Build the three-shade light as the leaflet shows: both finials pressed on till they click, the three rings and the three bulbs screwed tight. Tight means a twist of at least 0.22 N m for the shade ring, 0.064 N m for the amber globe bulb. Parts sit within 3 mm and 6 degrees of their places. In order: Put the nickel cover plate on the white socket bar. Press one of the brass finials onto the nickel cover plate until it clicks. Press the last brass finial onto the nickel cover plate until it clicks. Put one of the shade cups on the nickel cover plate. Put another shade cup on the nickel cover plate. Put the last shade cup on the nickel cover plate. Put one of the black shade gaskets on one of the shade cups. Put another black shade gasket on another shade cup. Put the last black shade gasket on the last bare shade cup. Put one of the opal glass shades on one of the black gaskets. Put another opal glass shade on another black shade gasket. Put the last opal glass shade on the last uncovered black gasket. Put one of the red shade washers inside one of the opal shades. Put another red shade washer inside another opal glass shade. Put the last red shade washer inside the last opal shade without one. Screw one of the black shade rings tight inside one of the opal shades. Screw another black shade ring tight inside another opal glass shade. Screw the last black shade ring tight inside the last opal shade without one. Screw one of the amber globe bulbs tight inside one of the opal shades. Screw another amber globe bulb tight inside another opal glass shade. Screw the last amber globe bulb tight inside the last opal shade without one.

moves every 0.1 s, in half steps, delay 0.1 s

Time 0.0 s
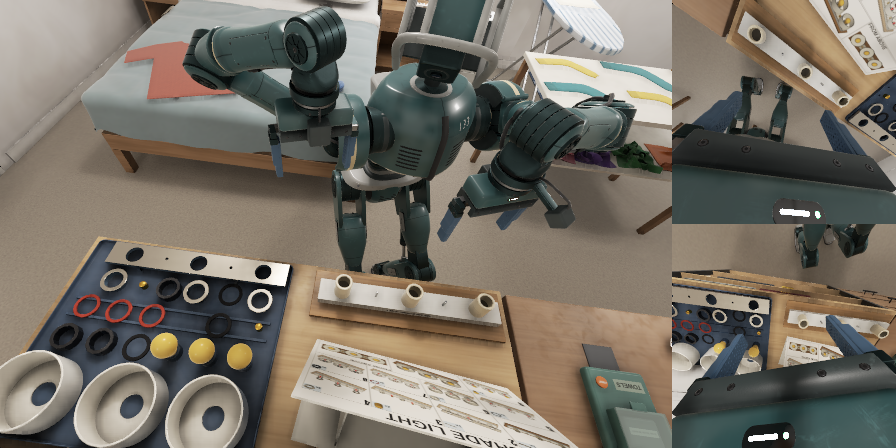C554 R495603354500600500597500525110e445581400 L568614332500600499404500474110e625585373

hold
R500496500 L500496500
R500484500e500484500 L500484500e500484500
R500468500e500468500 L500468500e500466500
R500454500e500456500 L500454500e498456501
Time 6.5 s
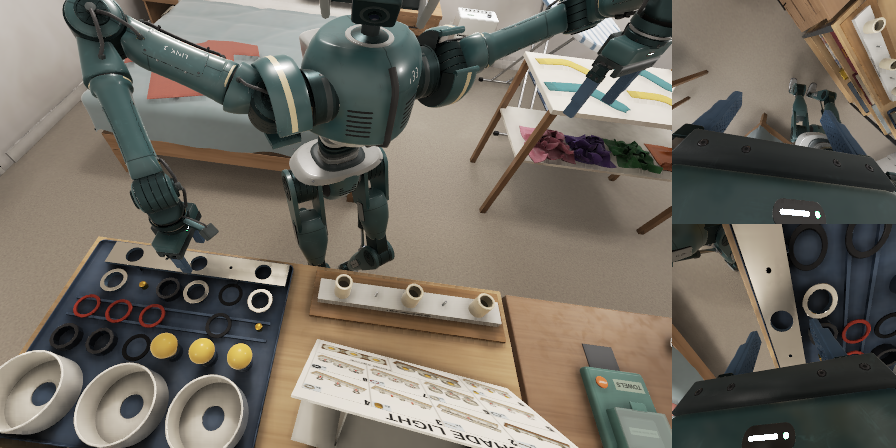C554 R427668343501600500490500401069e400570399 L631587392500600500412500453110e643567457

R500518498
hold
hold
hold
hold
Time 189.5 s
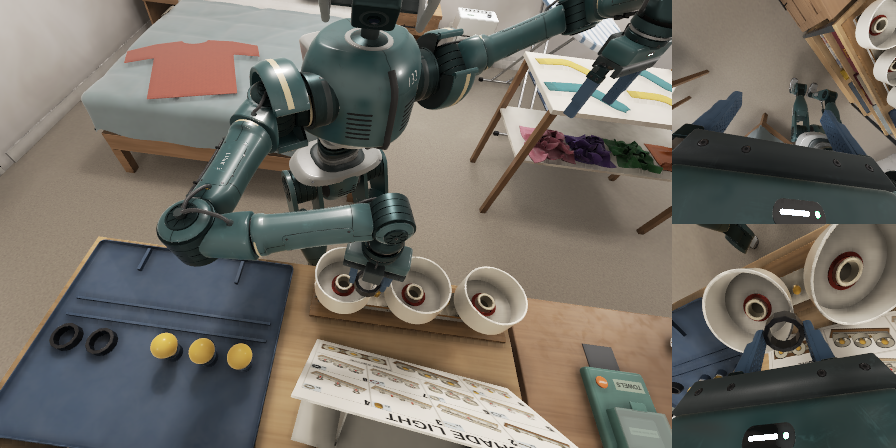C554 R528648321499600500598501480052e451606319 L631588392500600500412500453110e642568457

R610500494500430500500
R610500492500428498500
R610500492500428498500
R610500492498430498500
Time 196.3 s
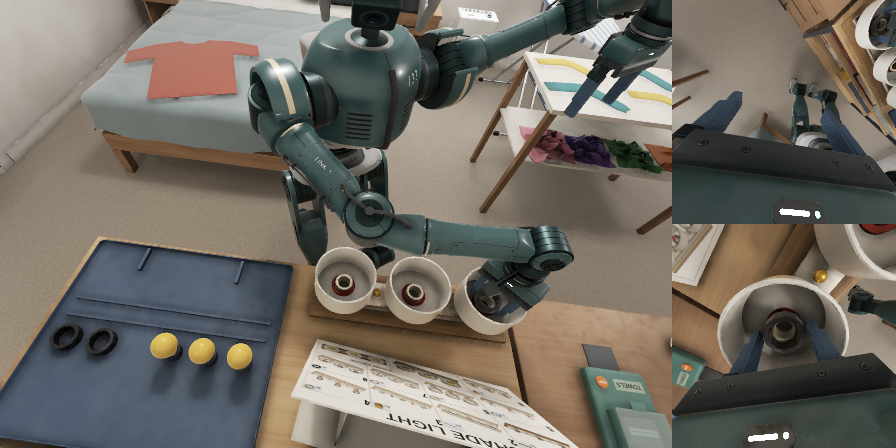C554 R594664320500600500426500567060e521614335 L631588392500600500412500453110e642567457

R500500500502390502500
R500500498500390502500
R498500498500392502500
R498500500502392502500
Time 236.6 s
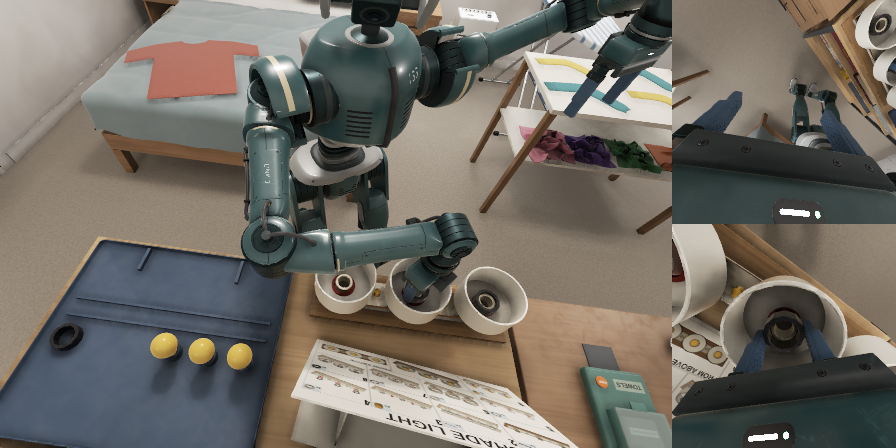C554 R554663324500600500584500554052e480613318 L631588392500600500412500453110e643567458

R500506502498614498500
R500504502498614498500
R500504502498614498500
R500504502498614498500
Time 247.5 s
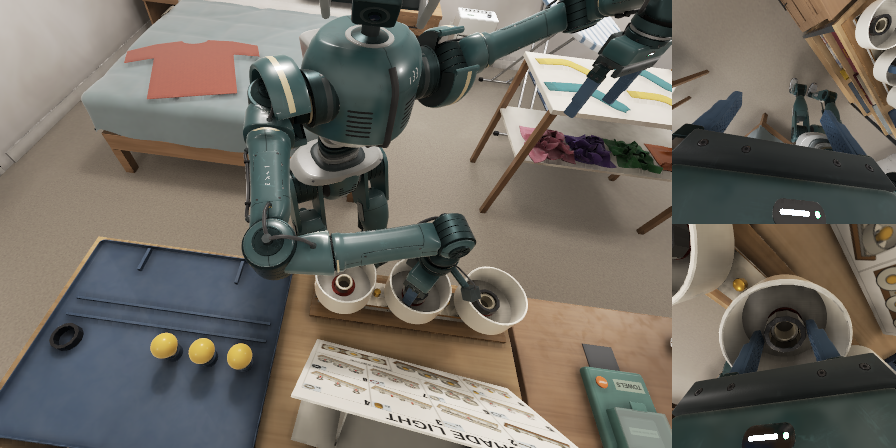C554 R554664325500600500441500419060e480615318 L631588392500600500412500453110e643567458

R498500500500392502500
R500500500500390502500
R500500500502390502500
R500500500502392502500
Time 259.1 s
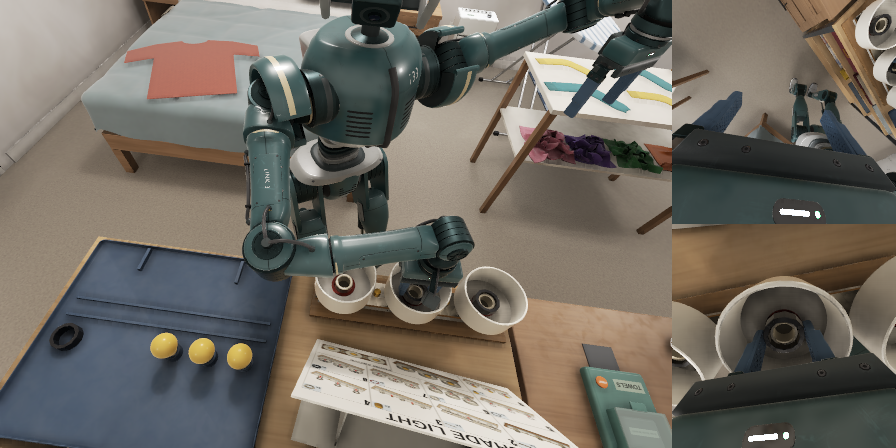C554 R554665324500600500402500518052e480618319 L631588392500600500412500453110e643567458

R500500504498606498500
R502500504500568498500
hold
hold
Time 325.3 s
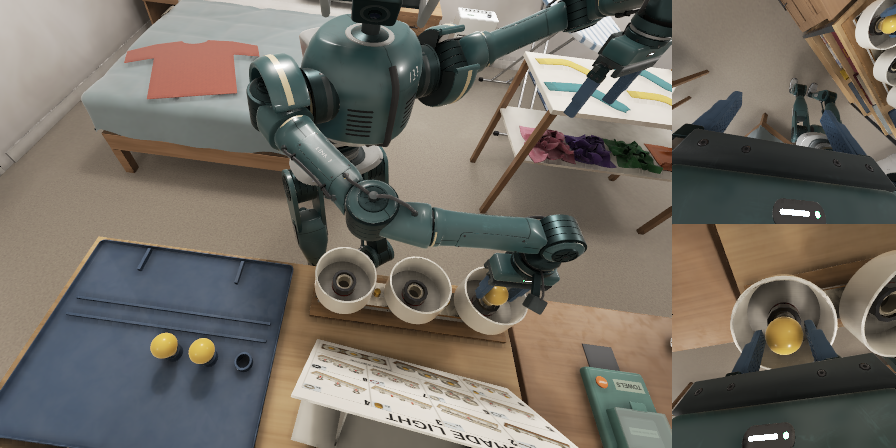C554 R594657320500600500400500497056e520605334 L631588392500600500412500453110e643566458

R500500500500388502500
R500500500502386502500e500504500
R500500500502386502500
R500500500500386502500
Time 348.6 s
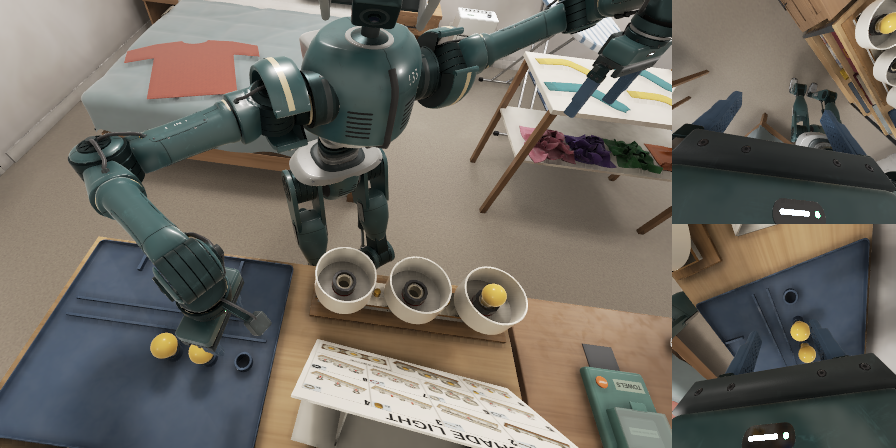C554 R458643293500600500482500402068e409601349 L631588392500600500412500453110e642567458

R437552487
R469562494
R490554499
R496536500
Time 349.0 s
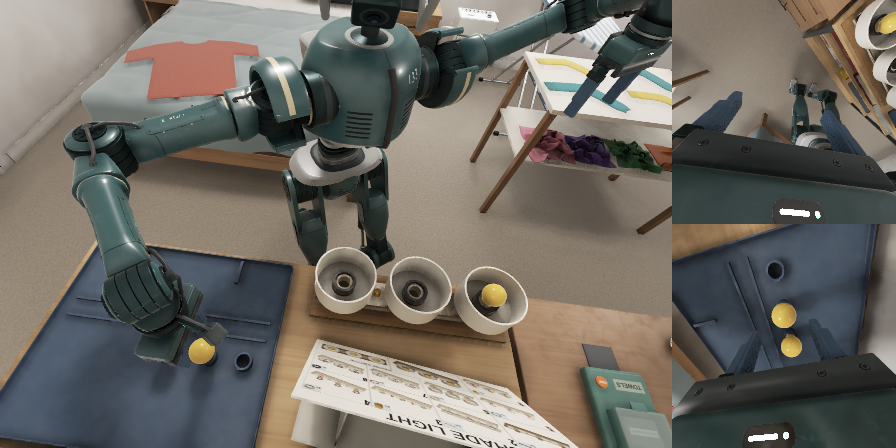C554 R444653290500600500489500401068e405600354 L631587392500600500412500453110e642567458

R500518500
hold
hold
hold
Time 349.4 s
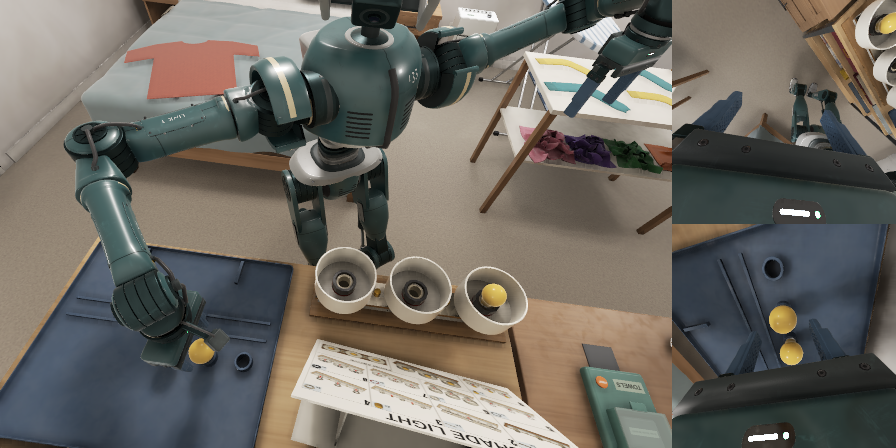C554 R444658290500600500488500401068e405600355 L631588392500600500412500453110e642567458

hold
R500516502
R500536502
R498552502
R498556500
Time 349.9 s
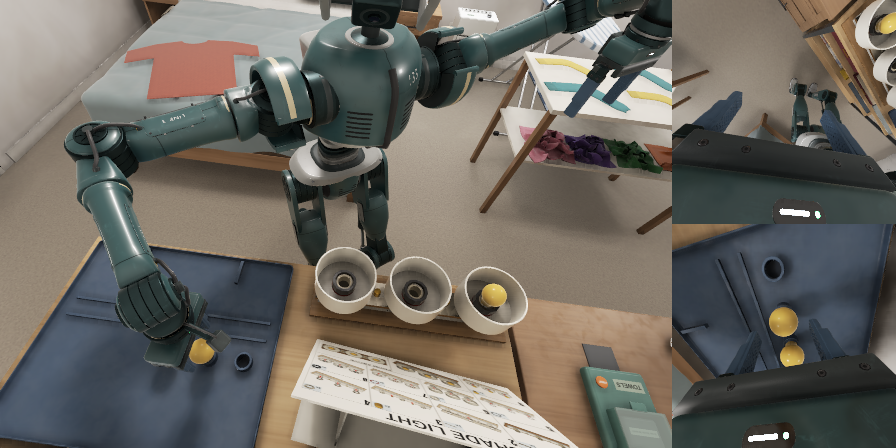C554 R444662291500600499488500401068e405601355 L631588392500600500412500453110e642567458

R500544500
R500530500
R500514500
hold
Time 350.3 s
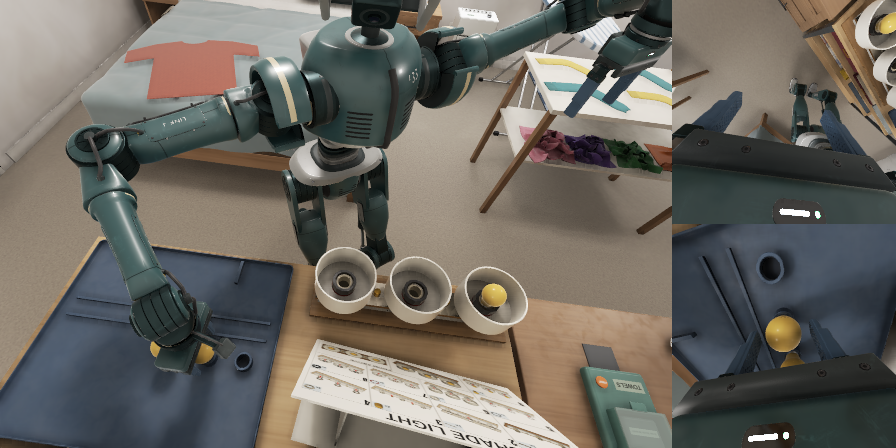C554 R443671291500600500488500401068e405602354 L631588392500600500412500453110e642567458

hold
R502500500500500500475
hold
R500500500
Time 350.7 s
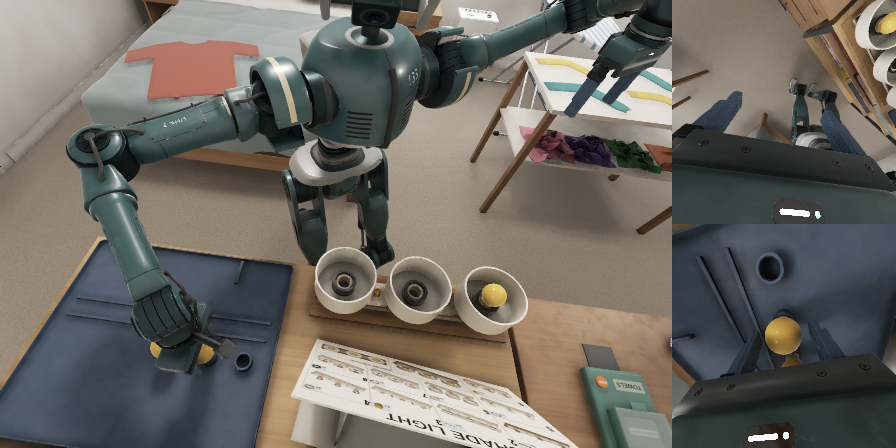C554 R444672291500600500488500401061e405602354 L631588392500600500412500453110e642567458

hold
hold
hold
R500500500500500500495
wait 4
R500482500
R500460500
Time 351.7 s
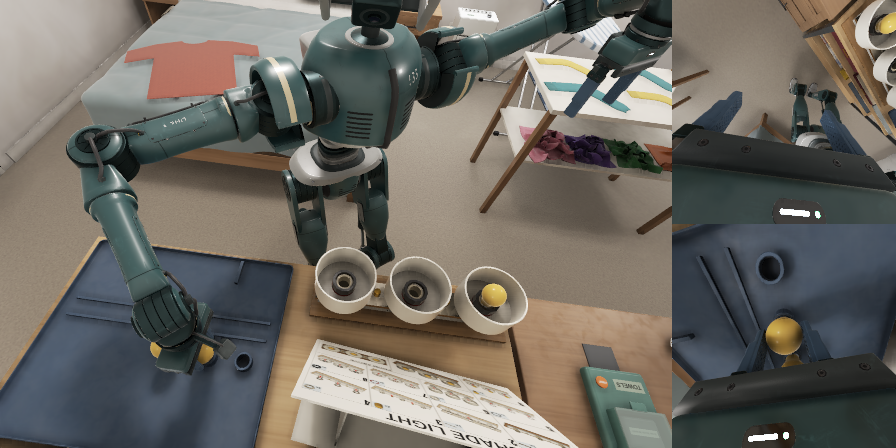C554 R444672291500600500488500401047e405602354 L631588392500600500412500453110e642567458

R500436500
R500416502
R500400500
R504396502
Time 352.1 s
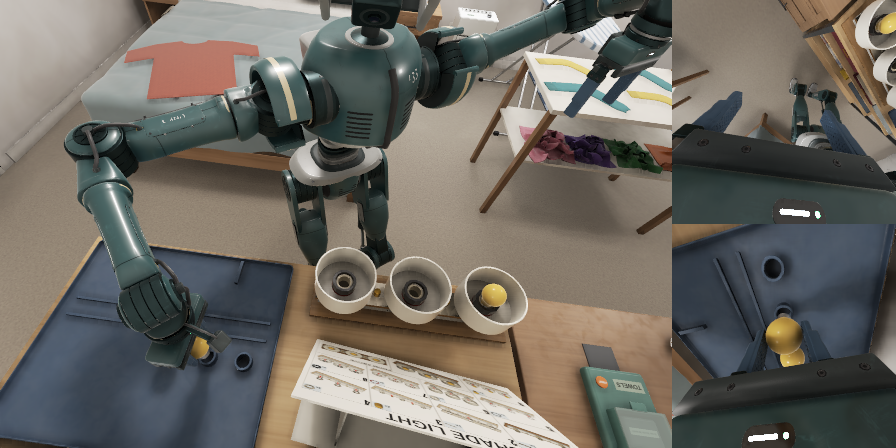C554 R444659291500600499489499401047e404600355 L631588392500600500412500453110e642567458

R525406508502496500500
R551426516502490502500
R576458524500470502500e520498470
R590486527500448500500e522500468
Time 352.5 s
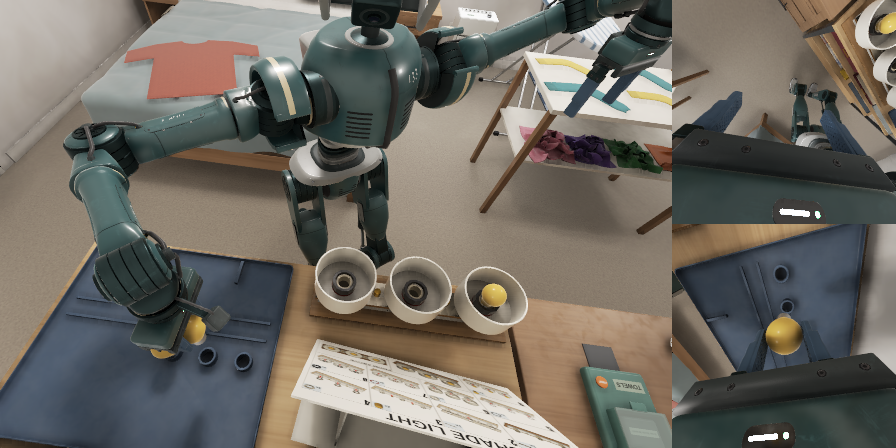C554 R449639293500600500492500400047e406600352 L631587392500600500412500453110e642567458

R588500528500434500500e525502464
R582502524500428500500e527506462
R578500522502428500500e529506462
R578500522502428500500e535506459
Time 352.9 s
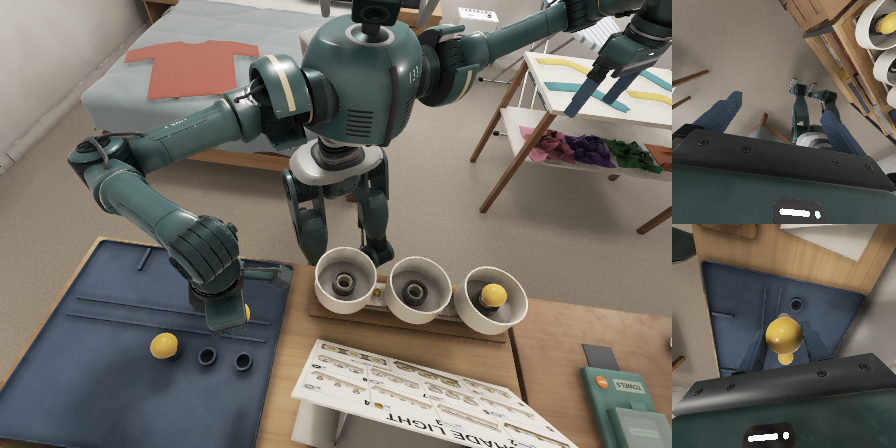C554 R467638298499600499536499407047e411600345 L631588392500600500412500453110e643566458

R578500520500426500500e535504461
R578500520500426500500
R578500522502428500500
R578500522502428500500
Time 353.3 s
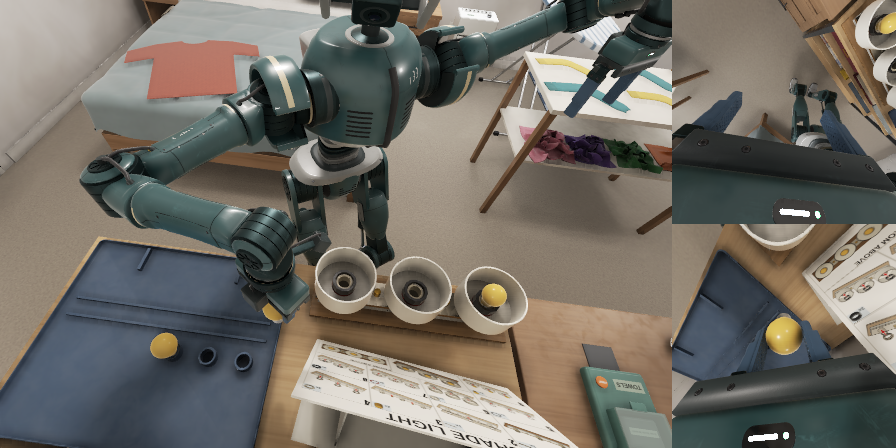C554 R484638303499600499579500439047e420601336 L631587392500600500412500453110e643567458

R578500520500426500500
R578500520500426500500
R578500522500428500500
R578500522500428500500e560494467
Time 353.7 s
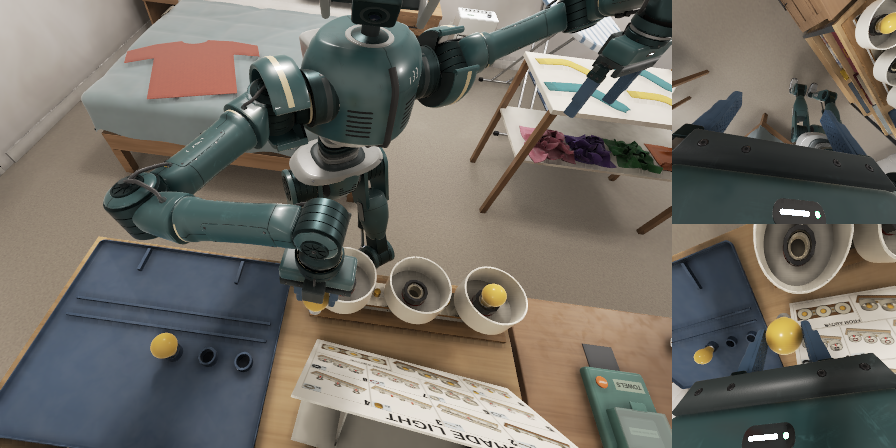C554 R501638308499600500599501490047e432603327 L631588392500600500412500453110e643567458

R578500520502426500500e562478469
R576498520502426500500e564480473
R578498520500428500500e566490477
R578500522500428500500e569482481
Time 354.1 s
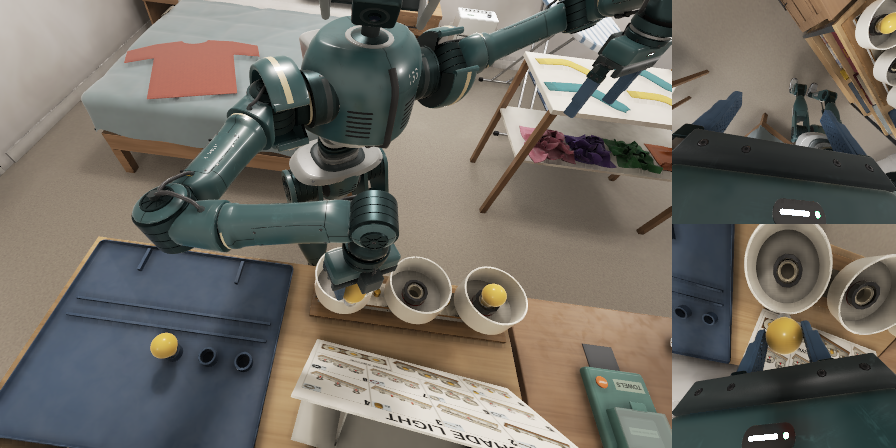C554 R518638312499600500590501543047e446600321 L631588392500600500412500453110e643567458

R578500522500426500500e569482483
R578500522500426500500e571488487 Le500502500
R586502524500432500500e579496490
R592502523500440500500e592496495
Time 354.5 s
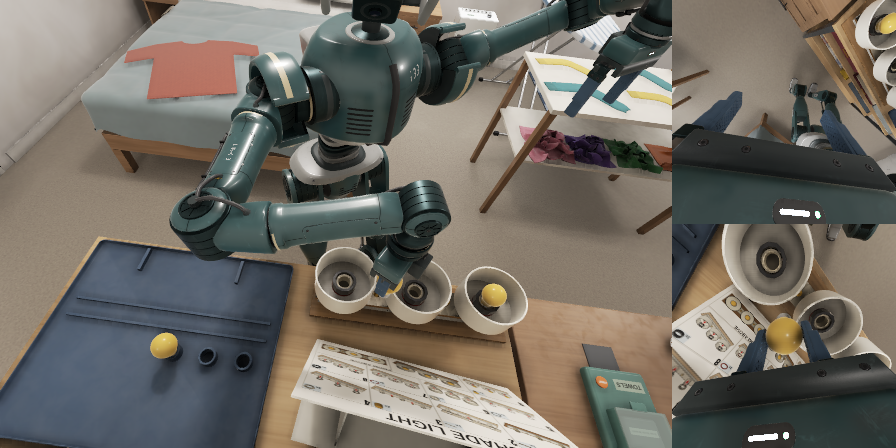C554 R534638317500600500555501584047e461597317 L631588392500600500412500453110e643566458

R590498523500458500500
R578502522500478500500
R557502516
R535504509
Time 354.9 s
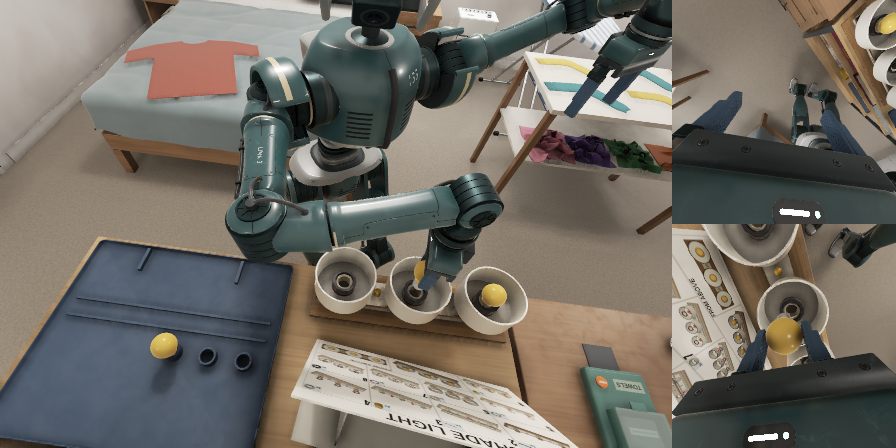C554 R553638322499600500525500597047e480596317 L631587392500600500412500453110e642567458

R516504505
hold
hold
hold
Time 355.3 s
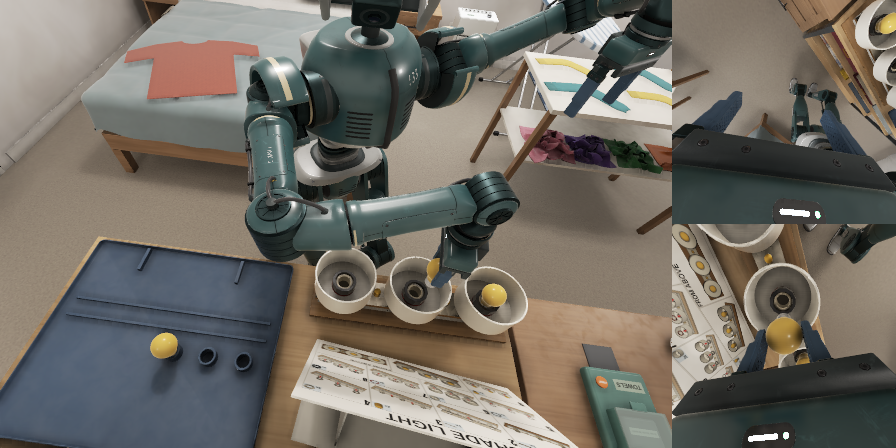C554 R558639324500600500525500597047e485596317 L631588392500600500412500453110e642567458

hold
R494512502
R488526503
R482538505
R482544505
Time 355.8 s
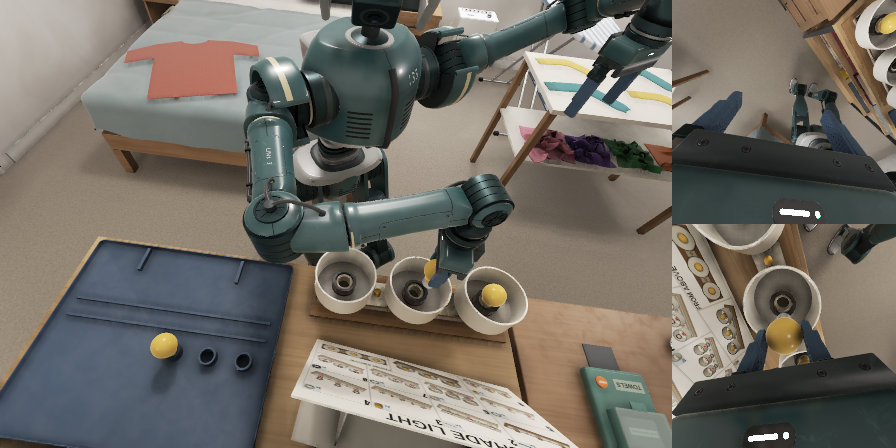C554 R557641324500600499525501597047e483598317 L631588392500600500412500453110e642567458

R488542503
R496536502
R500528500
R500526500
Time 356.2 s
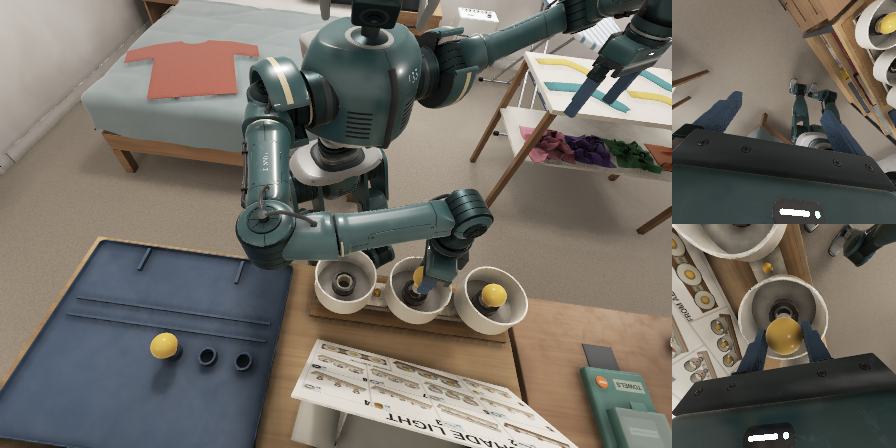C554 R554650325500600500525500597047e480602317 L631588392500600500412500453110e642567458

R500524500
R500520500
R500512500
hold
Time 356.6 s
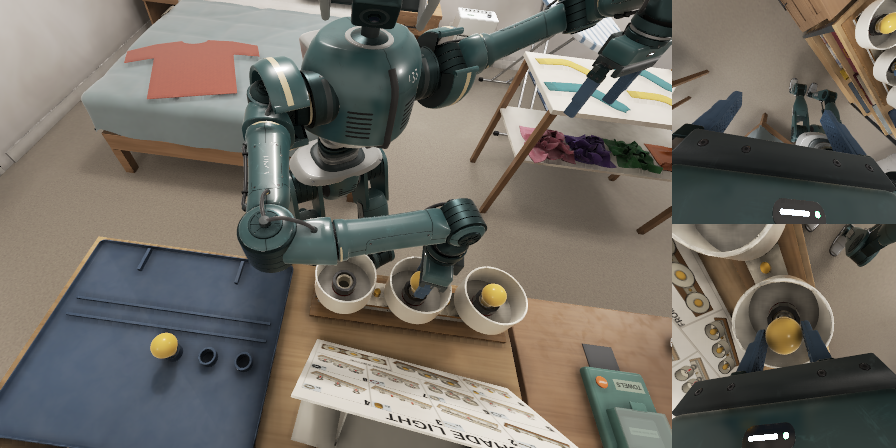C554 R554655324500600499525501597047e480604317 L631587392500600500412500453110e642567458

hold
R502506502500546498500
R502506502500592498500
R502506502500612498500
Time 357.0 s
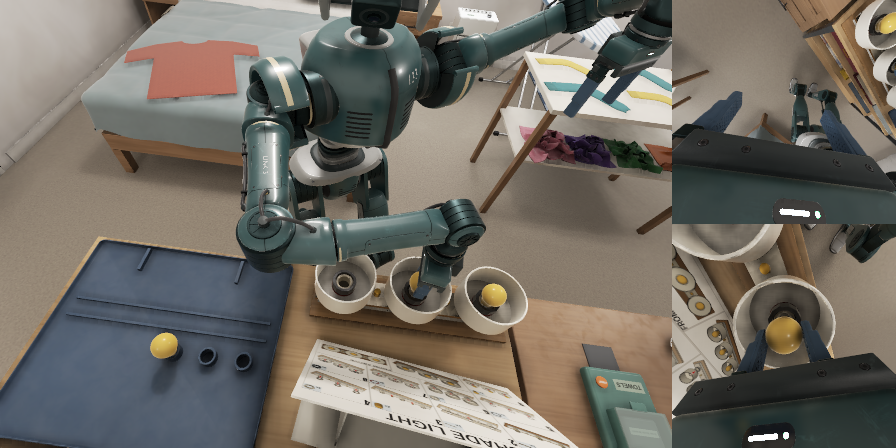C554 R554655324500600499537501593047e480605317 L631588392500600500412500453110e642567458

R502506502500614498500
R502506502500614498500
R502506500500614498500
R502506500500614498500
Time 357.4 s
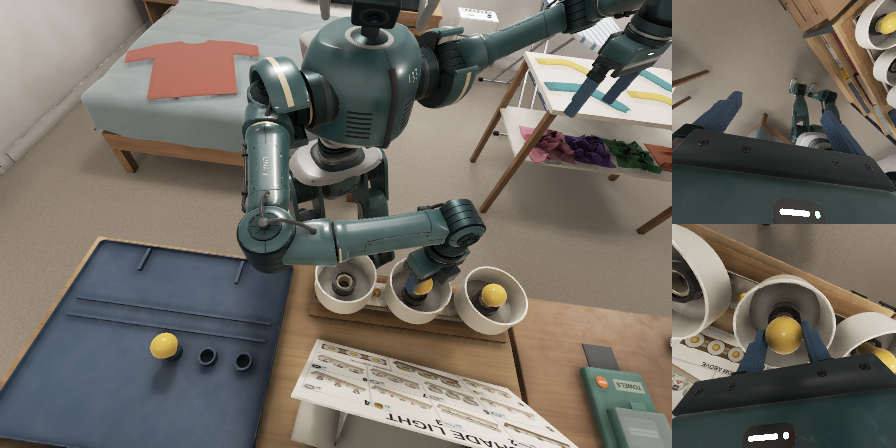C554 R554655324500600499593501536047e480606317 L631588392500600500412500453110e642567458

R502506500498614496500
R502506500498614496500
R502506500500614496500
R502504500500616498500
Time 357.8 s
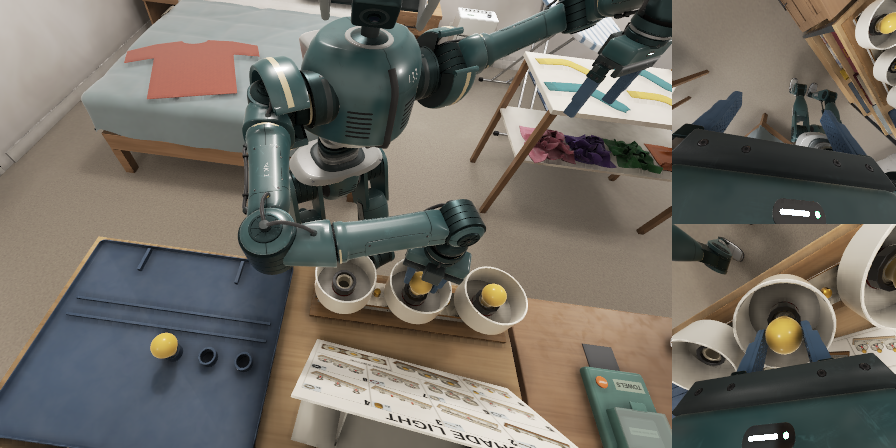C554 R554655324500600500584500446047e480607317 L631588392500600500412500453110e642567458

R502504498498616498500
R502504498498614498500
R502504498498614498500
R502504498498614498500
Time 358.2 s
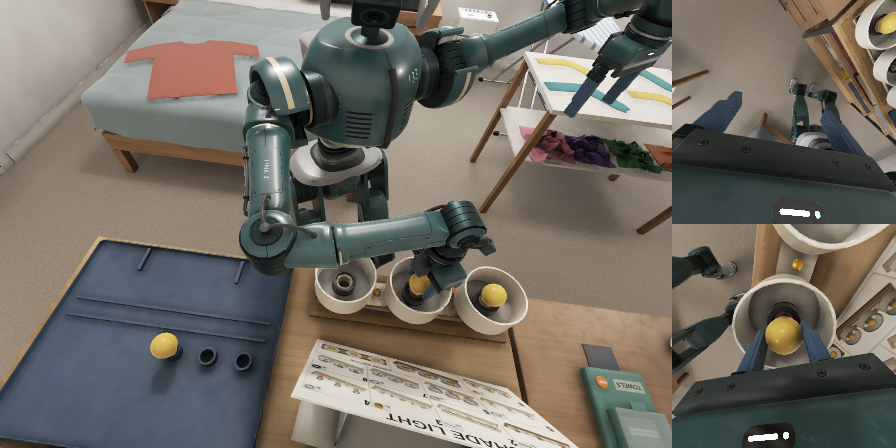C554 R554655324500600500516500401047e480609317 L631587392500600500412500453110e642567458

R502504498496614498500
R502504498496616498500
R502502498498616498500
R502502498498614498500
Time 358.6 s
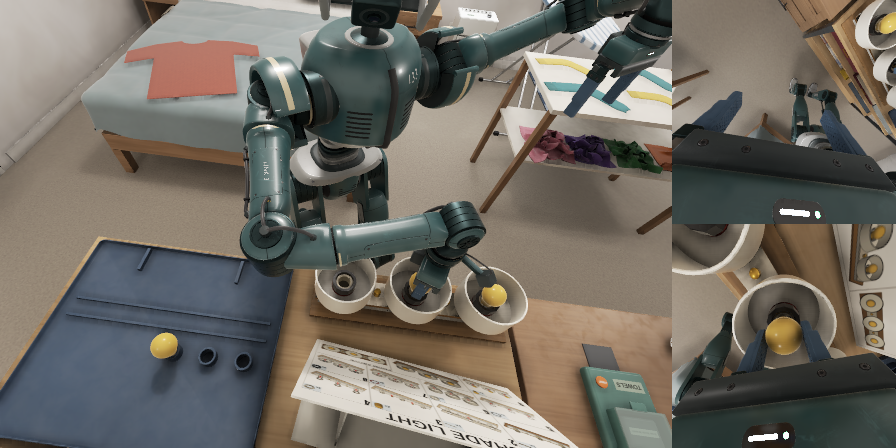C554 R554656324500600500445500416047e480610317 L631587392500600500412500453110e642567458

R500502498498614498500
R500502498498614498500
R500502500498614498500
R500502500498616498500
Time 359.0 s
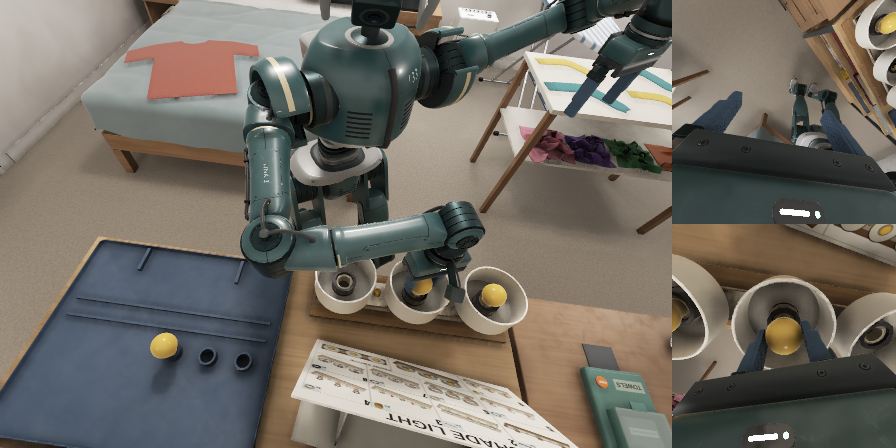C554 R554656324500600500401500484047e480612318 L631587392500600500412500453110e642567458

R500502500500616498500e500494500
R500502500500614496500
R500502500498606496500
R502500500498566498500
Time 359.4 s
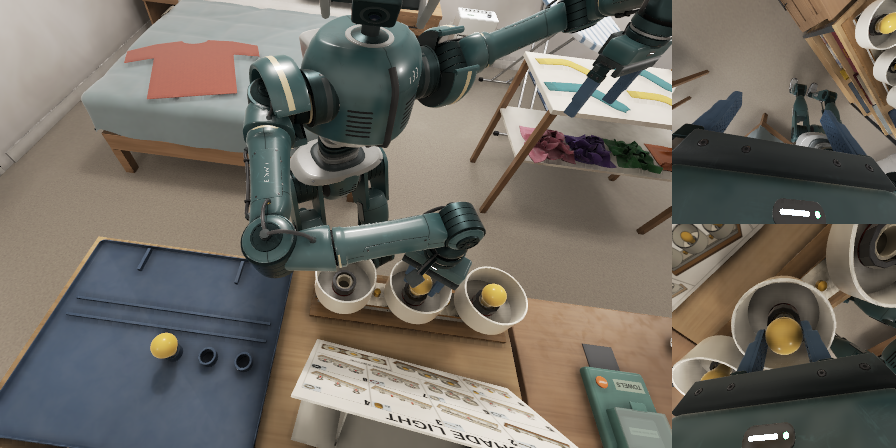C554 R554656324500600500429500571047e480612318 L631588392500600500412500453110e643567458

R502500500500524500500
hold
hold
R502500500500500498514
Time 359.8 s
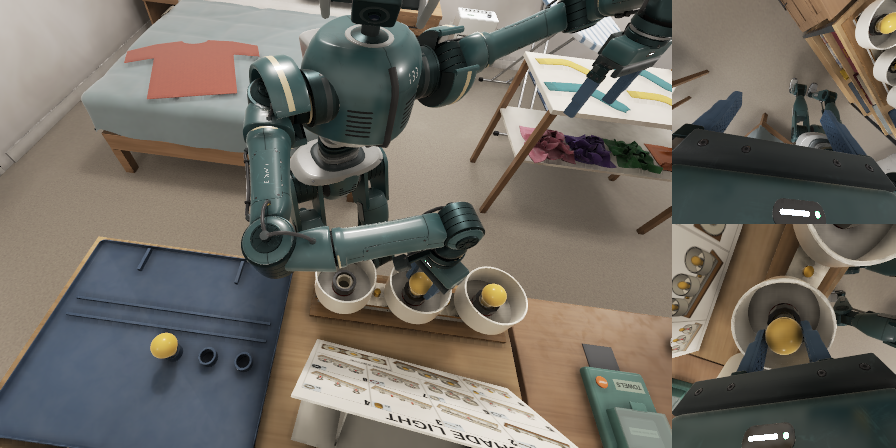C554 R554656324500600500445500583047e480613318 L631588392500600500412500453110e643567458

R500500500500500498510
hold
hold
R500500500500474502500
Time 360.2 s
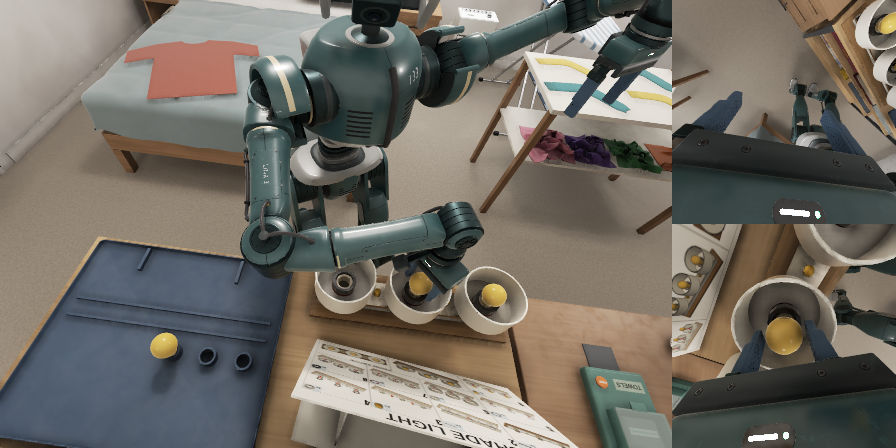C554 R554656324500600500445500583057e480613318 L631588392500600500412500453110e643567458

R502500500500430502500
R502500500500398502500
R500500500502388502500
R500500500502388502500
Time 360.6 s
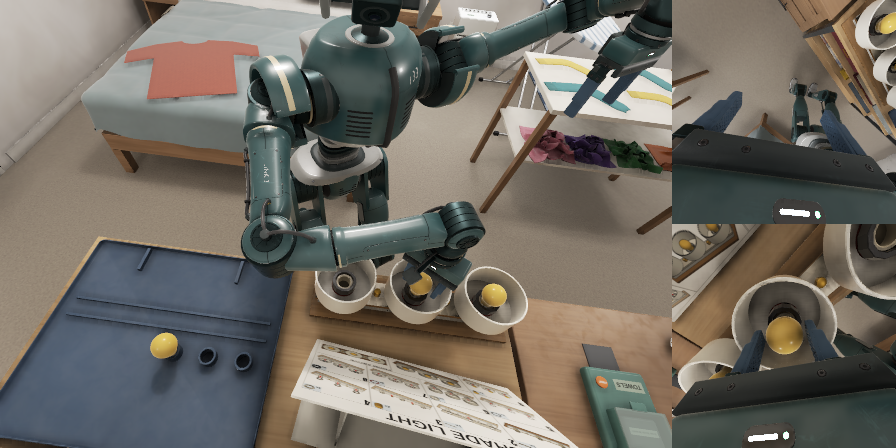C554 R554656324500600500415500552057e480612318 L631588392500600500412500453110e643567458

R500500500502388500500
R500500500500386500500
R500500500500386502500
R500500500502388502500
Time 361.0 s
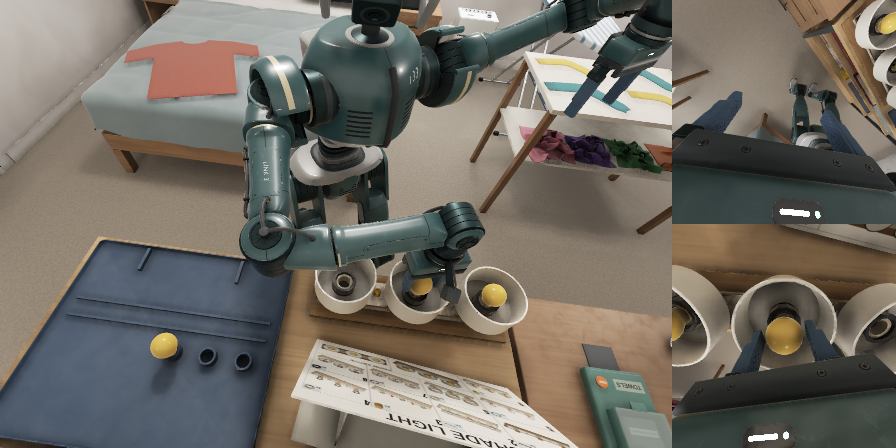C554 R554656324500600500404500472057e480610317 L631588392500600500412500453110e643567458

R502500500502388502500
R500500500502386500500
R500500500502386500500
R498500500500386502500
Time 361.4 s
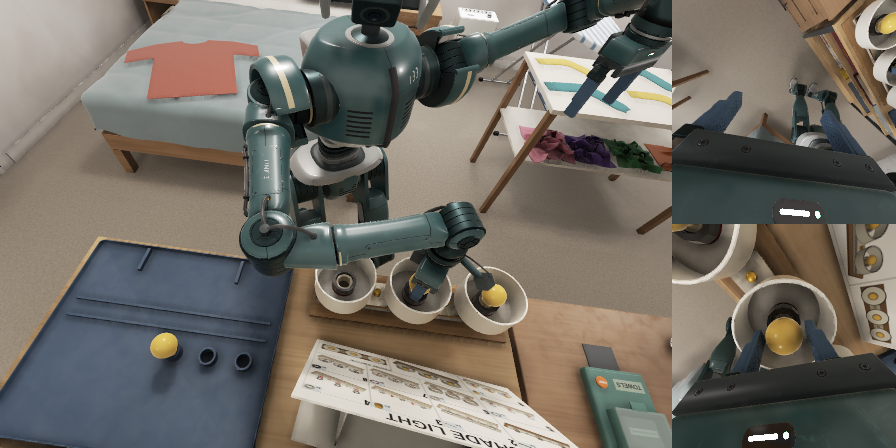C554 R554656324500600500457500410057e480608317 L631588392500600500412500453110e643567458

R500500500500388502500
R502500500502388502500
R500500500502386502500
R500500500502386502500
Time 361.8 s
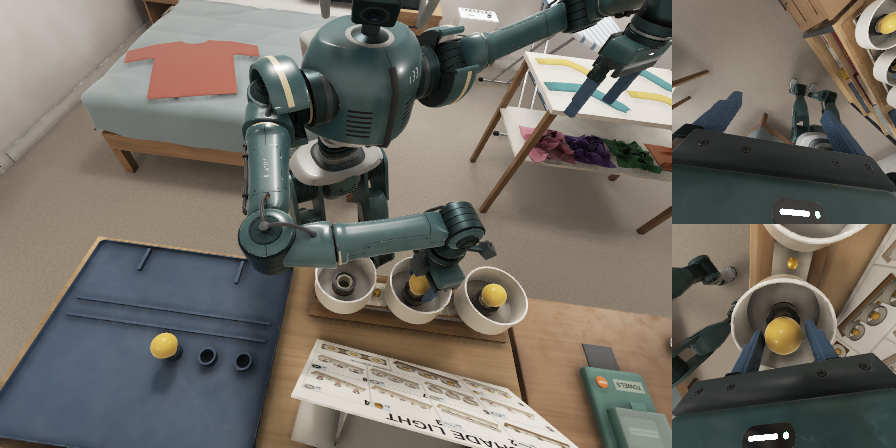C554 R554656324500600500538500407057e480607317 L631588392500600500412500453110e643567458

R500500500502388500500
R500500500502388500500
R500500500500386502500
R500500500500386502500
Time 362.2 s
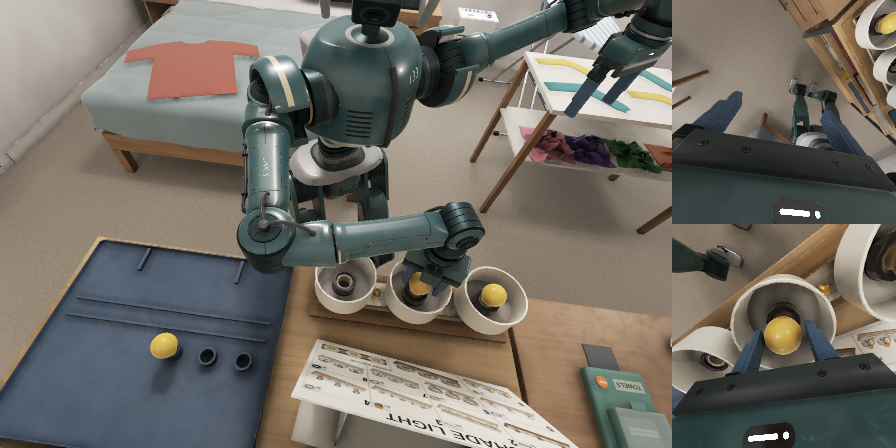C554 R554656324500600500597500476057e480606317 L631588392500600500412500453110e643567458

R500500500502386502500
R500500500502386502500
R500500500500388502500
R500500500500412500500
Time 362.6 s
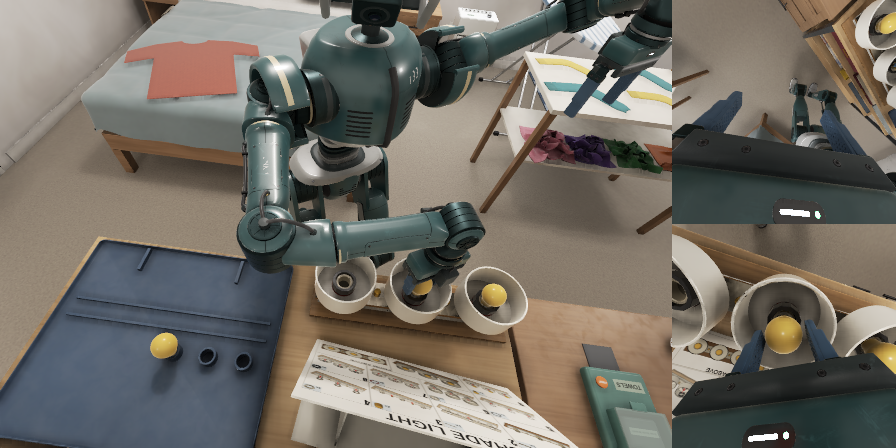C554 R554656324500600500588500548057e480605317 L631588392500600500412500453110e643567458

R500500500500456500500
hold
hold
R500500500500500500485
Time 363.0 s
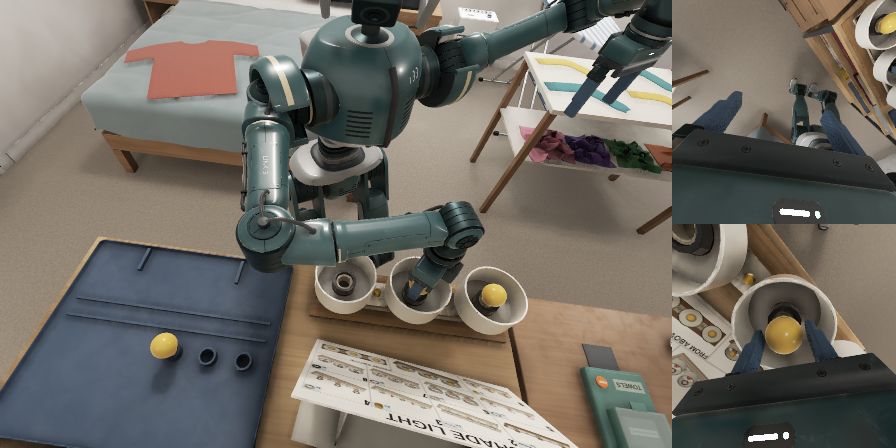C554 R554656324500600499562500578057e480605317 L631588392500600500412500453110e643567458

hold
hold
hold
R500500500500508500500
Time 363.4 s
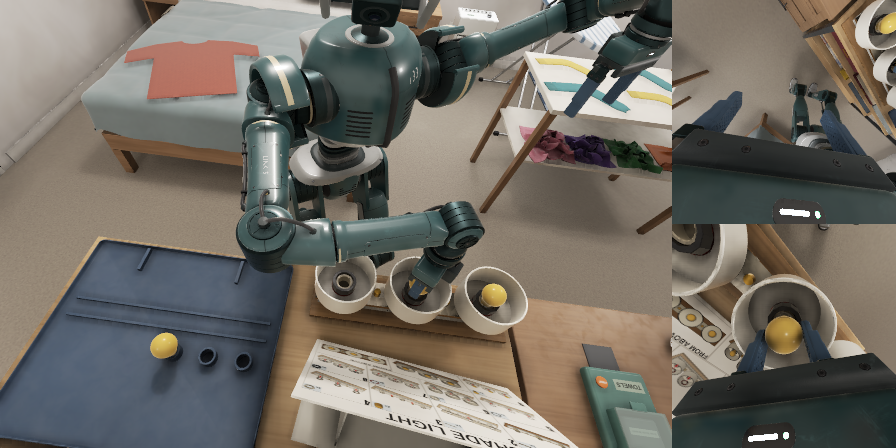C554 R554656324500600499562500578047e480605317 L631588392500600500412500453110e643567458

R500500500500546500494
R500500500500588500500
R500500500500610498500e500500500
R500500500498614498500
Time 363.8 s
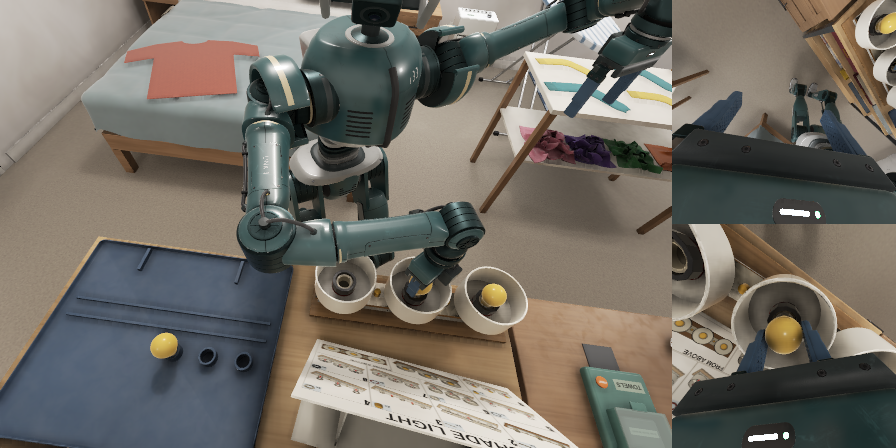C554 R554656324500600500584500554046e480605317 L631588392500600500412500453110e643567458

R500500500498612498500
R500500500498612498500
R502500500498614498500
R502500500498614496500
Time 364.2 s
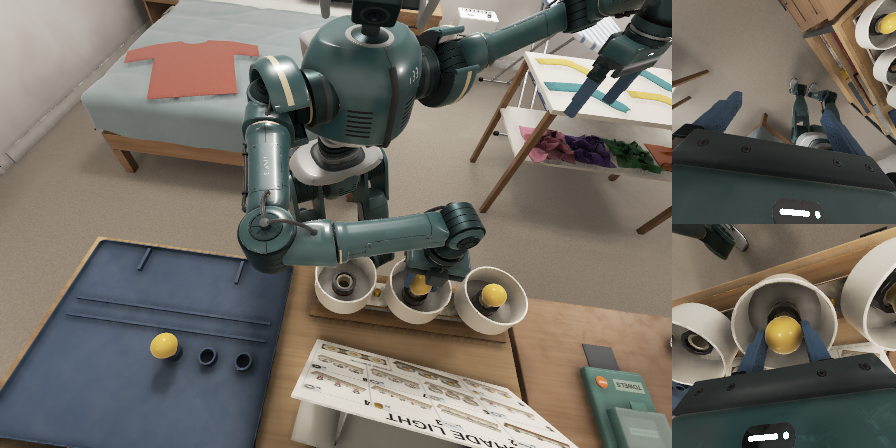C554 R554656324499600500597501474046e480606317 L631588392500600500412500453110e643567458

R502500500498614496500
R502500500498614496500
R502500500496612496500
R502500500496612496500
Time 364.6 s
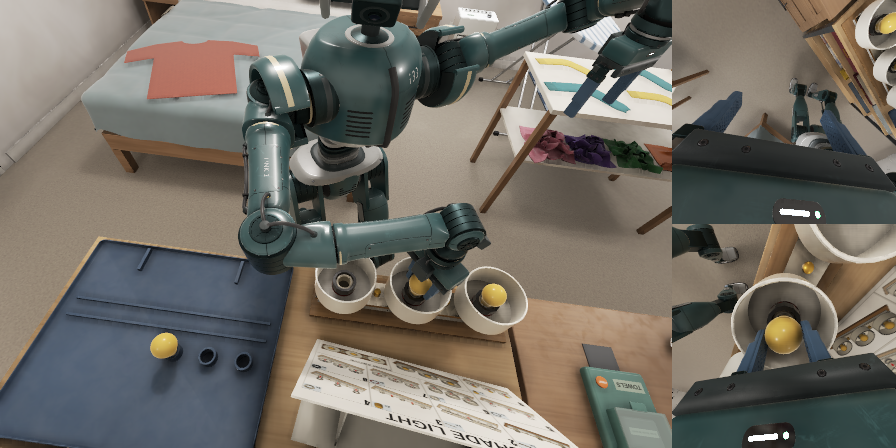C554 R554656324499600501545501410046e480607317 L631588392500600500412500453110e643567458

R502500500496614498500
R502500500496614498500
R502500500496612498500
R502500498496612498500
